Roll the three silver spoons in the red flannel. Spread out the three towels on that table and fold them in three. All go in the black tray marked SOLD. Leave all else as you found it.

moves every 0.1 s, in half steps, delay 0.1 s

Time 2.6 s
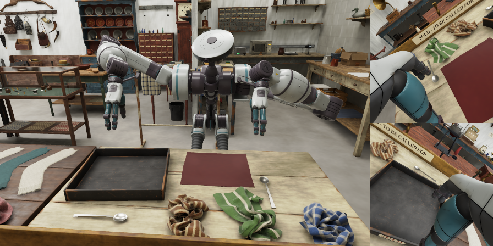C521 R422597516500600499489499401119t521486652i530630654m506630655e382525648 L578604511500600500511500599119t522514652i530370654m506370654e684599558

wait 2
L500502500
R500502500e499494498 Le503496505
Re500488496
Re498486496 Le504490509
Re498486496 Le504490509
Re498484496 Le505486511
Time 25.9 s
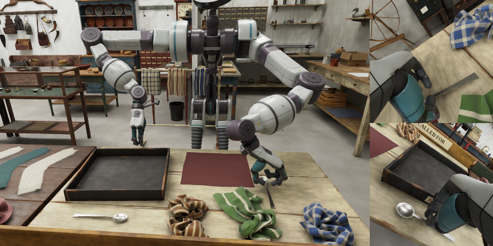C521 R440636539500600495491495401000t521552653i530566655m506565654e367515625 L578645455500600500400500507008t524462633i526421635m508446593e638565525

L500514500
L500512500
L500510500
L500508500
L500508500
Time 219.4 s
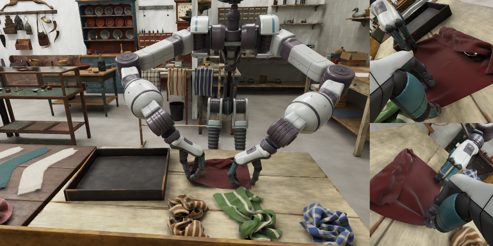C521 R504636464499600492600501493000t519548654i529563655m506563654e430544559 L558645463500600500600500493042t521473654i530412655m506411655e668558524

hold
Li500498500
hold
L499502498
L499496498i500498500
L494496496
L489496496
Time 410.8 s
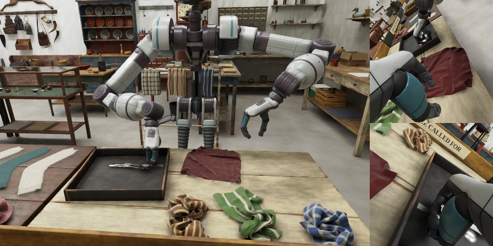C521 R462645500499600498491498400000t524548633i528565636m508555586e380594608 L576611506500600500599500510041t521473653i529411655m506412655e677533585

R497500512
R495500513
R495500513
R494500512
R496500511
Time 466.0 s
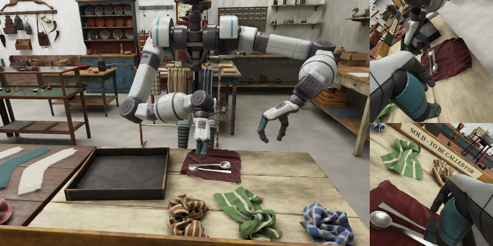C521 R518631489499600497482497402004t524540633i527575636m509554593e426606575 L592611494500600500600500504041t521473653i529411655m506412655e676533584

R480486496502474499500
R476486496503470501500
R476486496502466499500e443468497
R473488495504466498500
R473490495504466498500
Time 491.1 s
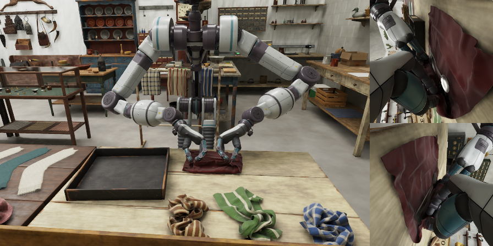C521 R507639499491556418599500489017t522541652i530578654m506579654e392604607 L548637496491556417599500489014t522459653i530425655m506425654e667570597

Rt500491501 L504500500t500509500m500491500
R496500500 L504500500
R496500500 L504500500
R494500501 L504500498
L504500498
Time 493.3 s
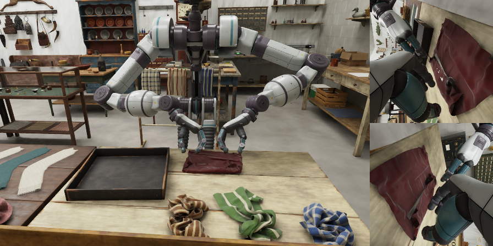C521 R504629505492573432599501489040t521527653i530588655m506588654e384593598 L552628500493573432599500490041t522473653i530412655m506412655e673551589

R504496522527500496500 L509498518528500498500
R504496527530500497500 L510500522530500499500e502470481
R504496531532502498500 L513500523532500498500
R505496533534502497500 L513498523534500497500
R508496534534502497500 L513500523534500497500
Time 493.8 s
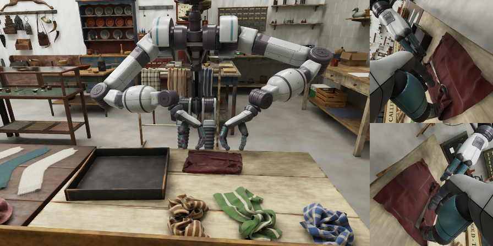C521 R505629513494588453599500489041t521527653i530588655m506588654e383588591 L555628507495588453599500489041t522473653i530412655m506412655e674543584

R506496535534502497500 L512500525534500497500
R505498533533502495500 L513500523534500497500
R504498531533502495500 L513502523531500496500
R506500530530502497500 L510502522530500497500
R504500527526502499500 L509502518528500498500
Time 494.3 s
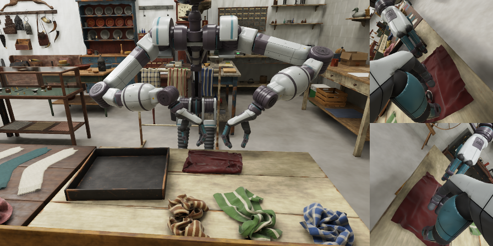C521 R507628522497598479599500487041t521527653i530588655m506588654e384585587 L558628514498598479599500489041t522473653i530412655m506412655e673542581

R504500522523502498500 L508502516523500498500
R503498516519500498500 L508502512517498498500
R503498510 L505500506510498497500
L501500502504500498500
hold
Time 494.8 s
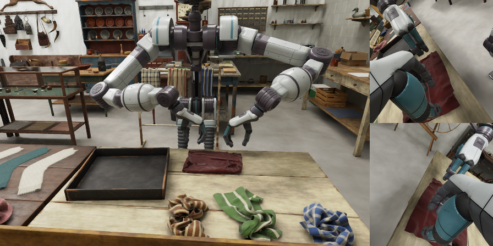C521 R508628529500600500599500486041t521527653i530588655m506588654e385585585 L561629519500600499599500490041t522473653i530412655m506412655e671543579

hold
R501508502 L499508503500502500500
R503516507501500497500 L497516508501504502500
R505522511 L494522512501506502500
R505524511499500498500 L493524512499508503500
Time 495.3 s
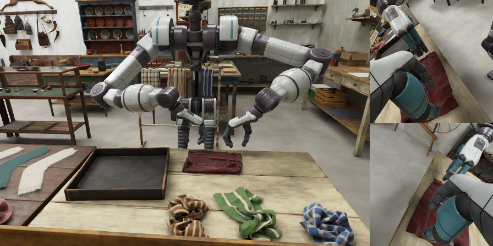C521 R509630530500600500599500486041t521527653i530588655m506588654e385586586 L560630520500600500599500488041t522473653i530412655m506412655e671544578

R506526513 L492526515499508503500
R505526511499500498500 L494526514501506502500
R504524509 L494524512501506502500
R502522508 L495522507
R502520504499500498500 L497522504e495504494
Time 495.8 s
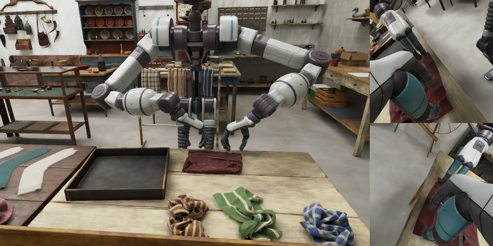C521 R510636533502600500599498486041t521527653i530588655m506588654e386589589 L559636523498600500598502482041t522473653i530412655m506412655e670547578

R501518502 L499520503
R501516502 L500516500
R501516502 L501516502
R500516500 L500516500
R500514500 L498514501
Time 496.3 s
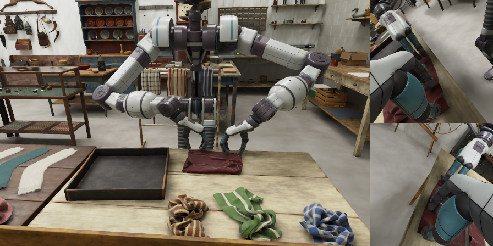C521 R511641534502600500599498487041t521527653i530588655m506588654e386591591 L558642524498600501598502481041t522473653i530412655m506412655e669549577

R500510500 L498512501
R500508500 L500510500
hold
R500502500
hold
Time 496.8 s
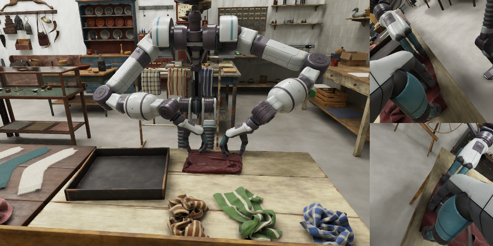C521 R511644534502600500599497486040t521527653i530588655m506588654e386592592 L558644524498600500598502481041t521473653i530412655m506412655e668550577

Lt500499500i500500499
hold
Rt500501500
Lt500499501
Rt500503500i500498500m500498500 Lt500498501m500502500
Rt500506500i500495500m500495500 L500504500t500495500i500503501m500505500
R502502499 L498504501t500494500m500505500
R504502500t500506500i500495500m500495500 L496504500t500493500i500504501m500505500
R506502499t500505500i500495500m500495500 L496504500t500494500i500506500m500505500
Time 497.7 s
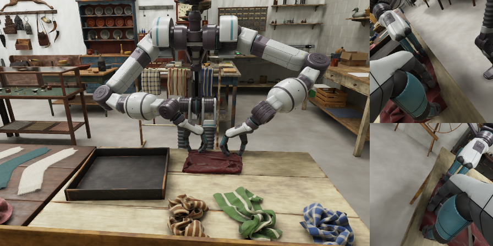C521 R511644534502600500599498486033t521530654i530584655m506584654e387592592 L558644524498600500598502481036t521471654i530414655m506416655e668550577

R506502499t500505500i500495500m500495500 L496504500t500494500i500507500m500505500
R505502497t500506500i500495500m500495500 L494504501t500493500i500507500m500505500
R505502497t500506500i500495500m500495500 L494504501t500493500i500507500m500505500
R506502499t500506500i500495500m500495500 L494504501t501492499i500507499m500505500
R506502499t500507499i500494500m500495500 L494504501t501492499i500507499m500505500
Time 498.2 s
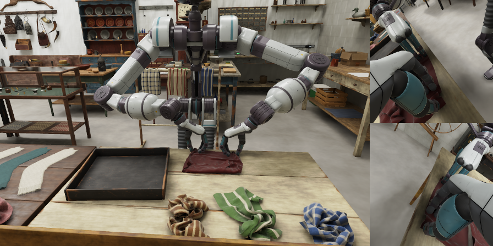C521 R512644534502600500599498486020t521536654i529577655m506577655e388592591 L556644524498600500598502481021t521464654i530423655m506423655e667550576

R506502499t500507499i500494500m500495500 L494504501t500492499i500506500m500505500
R505502497t500507500i500494500m500495500 L495504503i500505500m500505500
R505502497t500505500i500494500m500495500 L495502503t500495500i500505500m500506500
Rt500505500i500494500m500495500 L495502503t500495500i500506500m500506500
R504502500t500506500i500494500m500495500 L496502500t501495500i500505500m500506500
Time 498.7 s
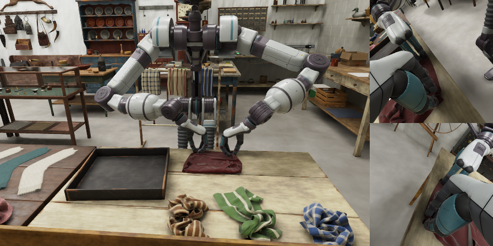C521 R514644533502600500599498486004t521544654i529569655m506569655e389593590 L555644525498600500598502481004t521456653i530432655m506431655e667551576

Rt500506500i500493499m500495500 Lt501494499i500506499m500506499
Rt500507500m500495500 Lt500496499m500503499
Rt500508499m500495500 L498504501t501488496i500509497m500503498
Rt501515496i500489497m500496498 Lt502479493i499514495m500505497
Rt502524491i499484494m501493496 Lt503473490i499518493m501507497
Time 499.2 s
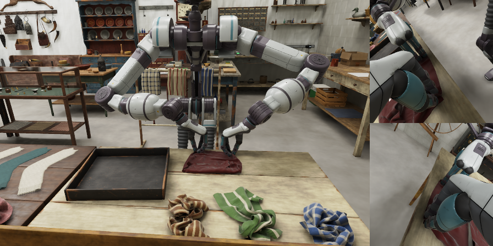C521 R514644533502600500599498486000t521546655i530565656m506564656e389593590 L554644525498600500598502481000t521454654i530435655m506437654e667551575

Rt503531488i499480492m501491495 Lm501506497
Lt503473490i498518492
L500502500m500506497
R501498497502500499500i492488495 L501498497503500501500
R499492494504500500500 L499492494504500500500
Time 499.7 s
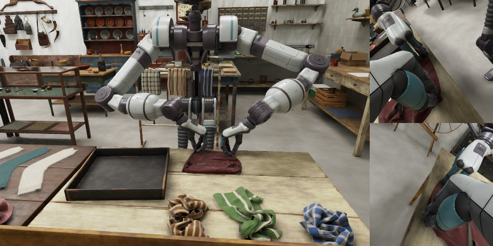C521 R514644533502600500599498486000t520548655i536558653m506563655e389593590 L554644525498600500598502481000t520453654i530436655m506438654e667551575

R499484489507500501500 L497482490506498499500
R499478489511498499500i498485493 L497474490510496497500
R498472487513498500500 L499470489512496497500
R497470486512498501500 L498470487512496497500
R497470486512496501500m501489494 L499470485512498497500
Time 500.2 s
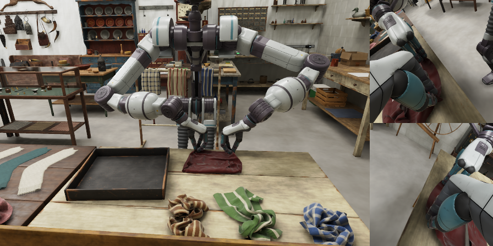C521 R514639531502600508599499487000t515549654i526561654m506565656e390591586 L554639523499600508599502483000t519452653i528435655m506438654e666551573

R498474487512496501500 L498472487512498497500e492490479
R499478489511498499500 L497474490510498497500
R501484493509500500500 L499482494508498498500
R500490496 L501490497504498498500
hold
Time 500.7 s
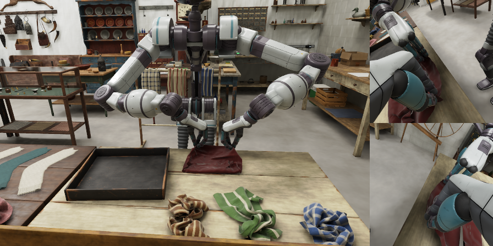C521 R513633529502599516599500489000t516548654i529560654m505565656e392588580 L554632521501599516599501485000t519452653i528435655m506438654e664549569

hold
hold
hold
R499490489504500500500e502488486 L497492490504500500500
R496478478509500500500 L496484482508498498500
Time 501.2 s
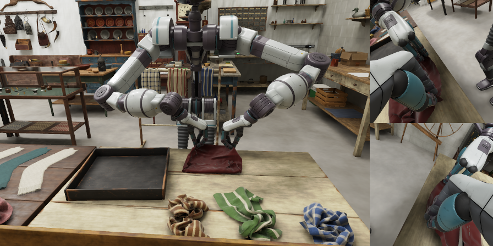C521 R513632528502598518599500489000t516548654i529560654m505565656e392588580 L554631520502598518599501486000t519452653i528435655m506438654e664548569

R495468467513500498500 L496476473513498498500
R494466465514500497500 L496474469514498497500
R494462461515500499500 L492470466514496497500
R493462459515500499500 L492470466516496497500
R494468461515500499500 L494476465516498497500
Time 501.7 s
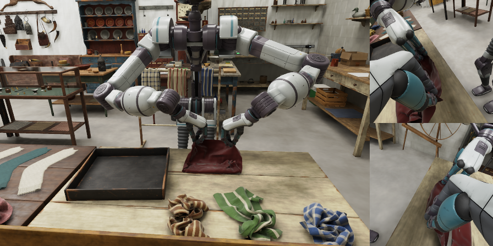C521 R512622520503595530599500489000t516548654i529559654m505565656e395584572 L552624513503596529599500489000t519452653i528435655m506438654e659549562

R493474459515500499500 L494482465514498497500
R495482458514500497500 L493488463513500498500
R492488457513500498500 L495490462513500498500
R495490458513500498500 L493492463513500498500e468502467
R493490454511500499500 L493494463511500499500e468500467
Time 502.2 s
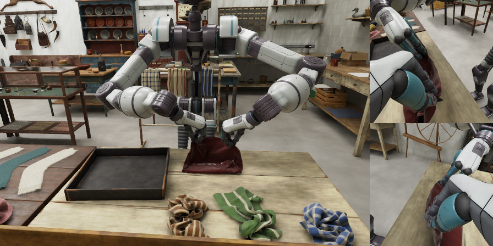C521 R510616510505591541599500490000t516548654i529559654m505565656e401581564 L551620505505591541599500489000t519452653i528435655m506438654e651551554

R493492454509500500500 L495494462511500499500e466502467
R493494454512500501500 L495498462513500498500
R493496454511500499500 L494498461510500497500
R494500456509500500500 L493500463510500497500
R495506458511500499500 L493504463510500497500
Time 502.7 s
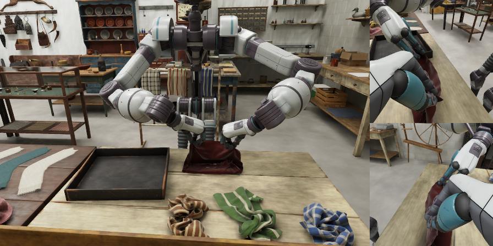C521 R508614498505586551599500490000t516548654i529559654m505565656e409578556 L549618495505586551599500489000t519452653i528435655m506438654e641552545

R494510456511500499500 L495510462511500499500
R494520456511500499500 L495518462511500499500
R495528453509500500500 L495524462510500497500
R495532453509500500500 L495526462508500498500e449508469
R495534458507500501500 L496526464508500498500
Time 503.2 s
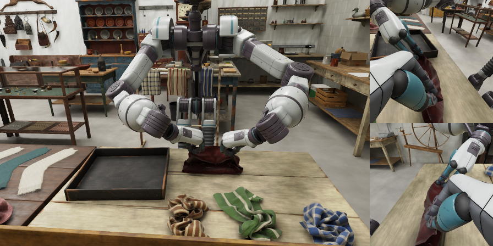C521 R507619485507580560599500489000t516548654i529559653m505565656e420576549 L547622484506580560599500489000t519452653i528435655m506438654e629555537

R496534464507500501500 L496526469508500498500
R496532469504500500500 L495524471
R497526470503500501500 L496522473502500499500
R497524475 L497520475502500499500
R499526476501500502500 L498522477502502499500
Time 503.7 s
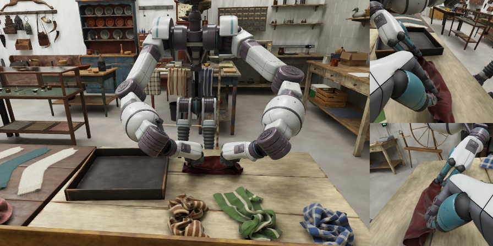C521 R505627476507576565599500489000t516548654i529559653m505565656e433574543 L546629476506576564599500490000t519452653i528435655m506438654e616558531

R497528475503500501500 L498522477502502499500
R498526477 L496520478502500499500
R498524477 L498518481
R499524480500500500500 L498518483501500497500
R498518483 L499516485
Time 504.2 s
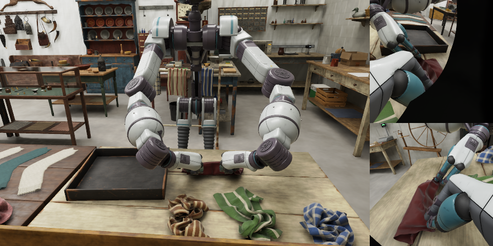C521 R504634470507575566599500489000t516548654i529559653m505565656e446569538 L546634470507575566599500490000t519452653i528435655m506438654e604560527

R499516485 L498514487
R499514489 L497512490500500500500
R500506496501498502500 L499506494
R499502498
hold
